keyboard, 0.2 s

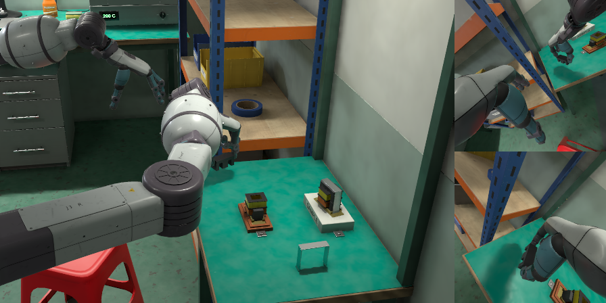R 3 756 1381, 1 100 0, 81 -1 59, 39, tips 22 17 153, 21 98 155, 9 55 79. L -260 636 1503, 0 100 1, -94 0 -34, 119, tips 22 14 152, 30 -130 154, 6 -130 154. Camera 841, 1 47 88, 100 -2 0

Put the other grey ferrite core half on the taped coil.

R> d10 r7 s22 q8 x15
